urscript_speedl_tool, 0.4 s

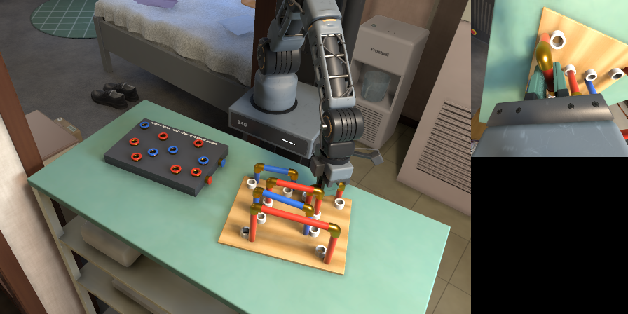R 239 700 692, 0 100 1, 23 1 -97, 16. Base. Camera 1623, 2 66 75, 100 -3 0

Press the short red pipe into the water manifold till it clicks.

speedl(in_tool([-0.003, -0.004, -0.072, 0.00, 0.00, 0.00]), a=5)
rq_move(254)
set_base([0.000, 0.000, 0.000])
